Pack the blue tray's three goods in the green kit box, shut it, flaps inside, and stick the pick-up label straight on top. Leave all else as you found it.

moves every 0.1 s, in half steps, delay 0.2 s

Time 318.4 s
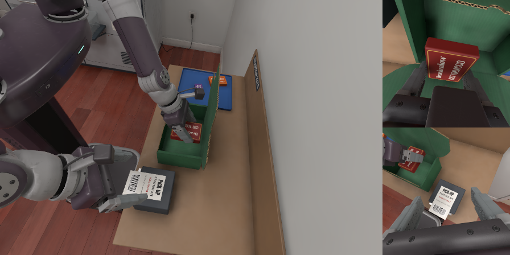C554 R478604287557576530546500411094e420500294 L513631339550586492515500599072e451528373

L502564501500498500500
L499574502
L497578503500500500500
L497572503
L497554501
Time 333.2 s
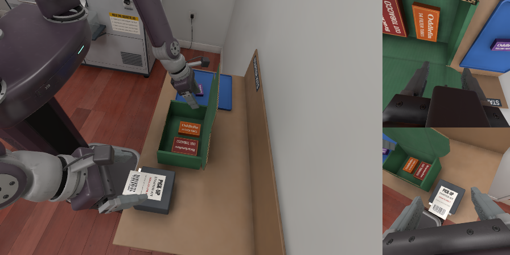C554 R478604287557576530546500411094e420500294 L519629378549587498509498600066e455521394

L516514617475488498500e507528580
L518516618518488496500e516510541
L514514604544490496500
L509510579544492496500
L506504551531494496500
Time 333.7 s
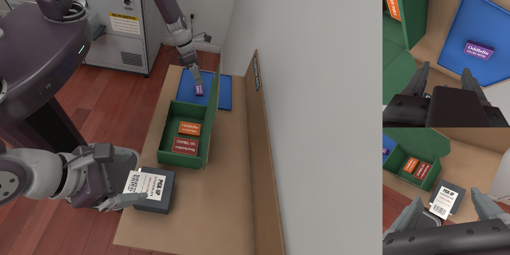C554 R478603288558576529545500411094e420499294 L524632410547586481499522597066e454528417

L503500524
L500498506507498498500
hold
hold
L503524499500500500528
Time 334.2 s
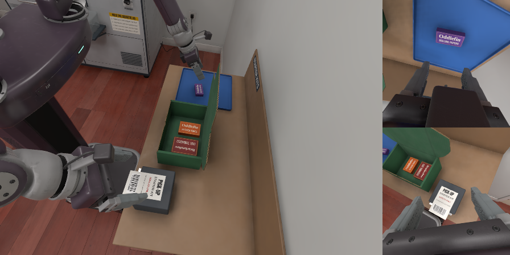C554 R478603288558576529546500411094e420499294 L525634422550587502494501600066e454529417

L504548499
L504566499
L506566500
L504558499
L503542499
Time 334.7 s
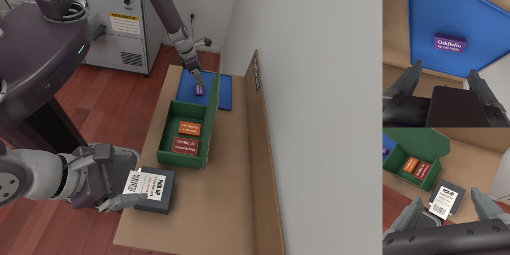C554 R478603288557576529545500411094e420499294 L527642422550587503494500600094e456537417

L500534500
L500530500
L500528500
L500526500
L500516500
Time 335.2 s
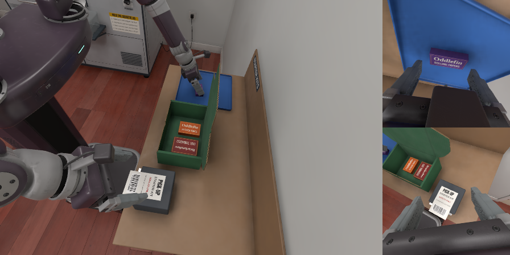C554 R478603288558576529545500411094e420499294 L528655422550587503494500600094e457549417

hold
hold
hold
L497498501
L497498501500500500477
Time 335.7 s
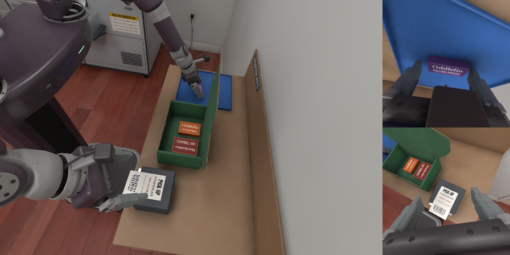C554 R478603288557576529546500411094e420499294 L528658421550587503494500600094e457553417

hold
hold
hold
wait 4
L498476499
L498450499
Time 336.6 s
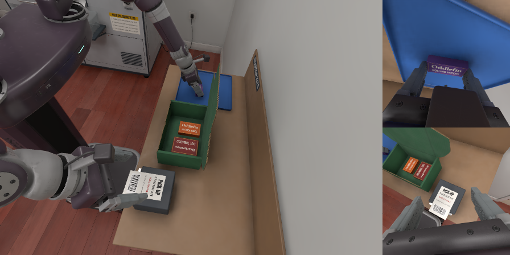C554 R478603288557576529546500411094e420499294 L528658422550587503494500600073e457553417

L496430501
L490422499
L485414489
L480414472
L477436442502504501500
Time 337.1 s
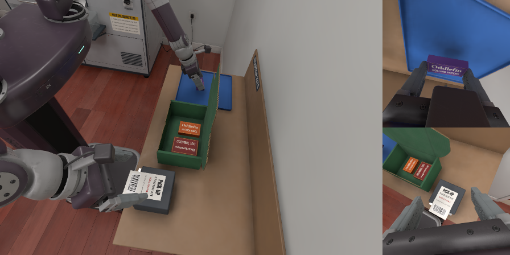C554 R478603288557576529546500411094e420499294 L527646421550586503494500600073e456541417

L477462412502508501500
L477482391499508502500
L476490382499508502500
L475494380499510502500
L475494380498510499500
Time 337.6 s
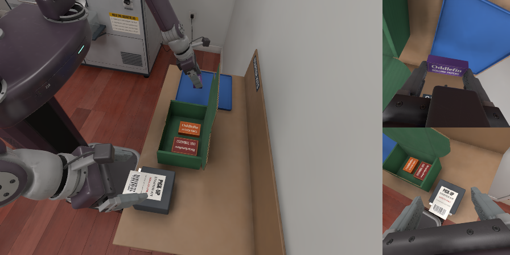C554 R478603288557576529545500411094e420499294 L522632404550586502498499600073e451527408

L475494378498510499500
L475494378500510500500
L477494379499510502500
L481496380497510501500
L486500386498510499500
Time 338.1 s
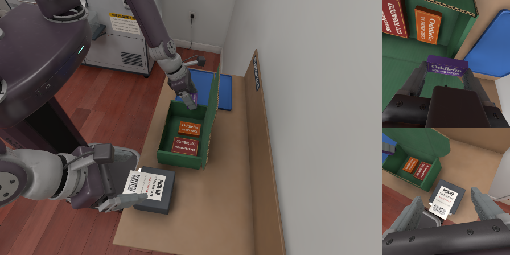C554 R478603288558576529545500411094e420499294 L516631373550586498506499600073e450524392

L489502395498508499500
L492502417498506499500
L496500442
L498500470498504499500
hold
